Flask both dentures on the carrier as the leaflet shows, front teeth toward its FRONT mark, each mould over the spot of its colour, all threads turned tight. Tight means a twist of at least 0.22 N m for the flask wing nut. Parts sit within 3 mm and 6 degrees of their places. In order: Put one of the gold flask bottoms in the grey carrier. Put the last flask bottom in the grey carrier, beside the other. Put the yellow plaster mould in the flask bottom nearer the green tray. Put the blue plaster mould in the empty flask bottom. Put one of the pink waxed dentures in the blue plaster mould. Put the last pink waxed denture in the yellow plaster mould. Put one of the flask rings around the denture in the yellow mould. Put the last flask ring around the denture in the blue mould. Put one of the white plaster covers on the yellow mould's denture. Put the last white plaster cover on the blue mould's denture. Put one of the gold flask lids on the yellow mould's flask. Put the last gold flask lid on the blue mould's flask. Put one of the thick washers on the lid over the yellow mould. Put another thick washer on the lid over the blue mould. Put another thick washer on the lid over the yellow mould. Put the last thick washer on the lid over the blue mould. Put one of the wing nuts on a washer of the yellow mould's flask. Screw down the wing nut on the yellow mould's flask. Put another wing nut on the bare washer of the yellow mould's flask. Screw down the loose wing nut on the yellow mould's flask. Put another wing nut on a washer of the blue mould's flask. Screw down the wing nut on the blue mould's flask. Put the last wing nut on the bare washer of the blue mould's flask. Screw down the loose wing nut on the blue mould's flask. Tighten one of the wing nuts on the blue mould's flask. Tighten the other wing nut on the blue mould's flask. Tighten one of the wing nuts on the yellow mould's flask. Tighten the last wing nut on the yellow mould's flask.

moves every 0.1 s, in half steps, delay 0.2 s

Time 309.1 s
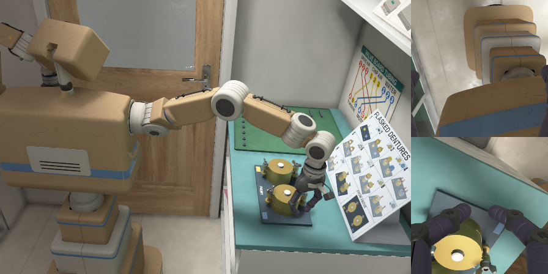C535 R583686434500600499415499447018t500483646i500517646e524611464 L368677538500600500600500494126t500575646i500426647e313595550

R498496500502402500500
R497498497502406500500
R497498497500424500500
R498498500500444498500
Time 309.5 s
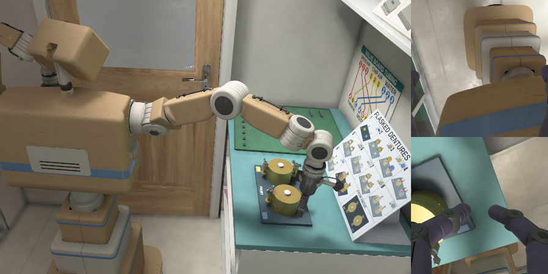C535 R583686434500600500463500407018t500483646i500517646e524611464 L368677538500600500600500494126t500575646i500426647e313595550

R498496500500470500500
hold
hold
hold
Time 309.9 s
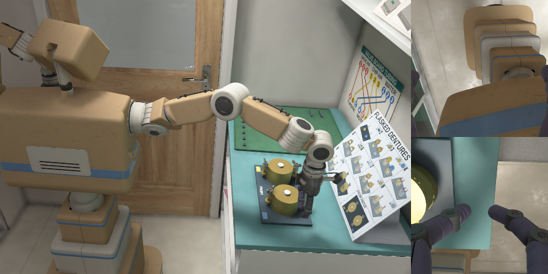C535 R583686434500600499498499400018t500483646i500517646e524612463 L368677538500600500600500494126t500575646i500426647e313595550

B503502500
B511507500
B523515500
R494494507500500498500 B535522500
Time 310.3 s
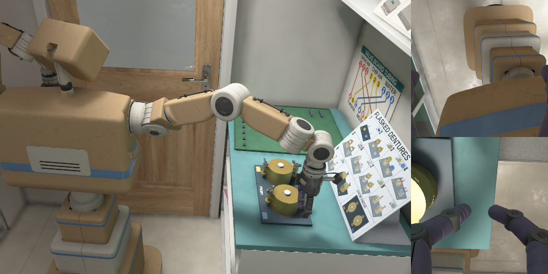C535 R583686434500600500498500400018t500483646i500517646e524612464 L367676538500600500600500494126t500575646i500426647e313595550

B542527500
B545529501
B544529501
B538524500
